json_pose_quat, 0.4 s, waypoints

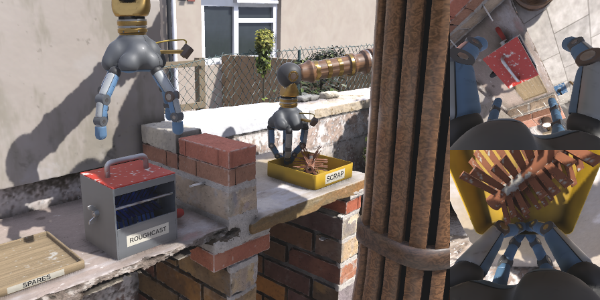R 562 -102 42, 0 0 -100, 55 84 0, 2, tips 0 -9 178, 10 1 179, -1 13 178, -13 2 178. L 264 522 289, 0 -1 -100, -89 -46 0, 190, tips 0 105 178, 105 0 179, 0 -105 179, -105 0 179. Base. Camera -693 857 488, 84 -48 -25, -50 -87 -1
{"right": {"position": [0.562, -0.102, 0.042], "rotation": [0.001, -0.286, -0.958, -0.001], "gripper": 0.002, "thumb": [0.000, -0.009, 0.178], "index": [0.010, 0.001, 0.179], "middle": [-0.001, 0.013, 0.178], "ring": [-0.013, 0.002, 0.178]}, "left": {"position": [0.264, 0.522, 0.289], "rotation": [0.003, 0.854, -0.519, 0.001], "gripper": 0.190, "thumb": [0.000, 0.105, 0.178], "index": [0.105, 0.000, 0.179], "middle": [0.000, -0.105, 0.179], "ring": [-0.105, 0.000, 0.179]}, "base": [0.000, 0.000, 0.000]}

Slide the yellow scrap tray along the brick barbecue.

{"right": {"position": [0.562, -0.102, 0.043], "rotation": [0.000, -0.286, -0.958, -0.002], "gripper": 0.006, "thumb": [0.000, -0.010, 0.178], "index": [0.011, 0.001, 0.179], "middle": [-0.001, 0.014, 0.178], "ring": [-0.015, 0.002, 0.177]}, "left": {"thumb": [0.000, 0.104, 0.178], "index": [0.106, 0.000, 0.179], "middle": [0.000, -0.104, 0.179]}}
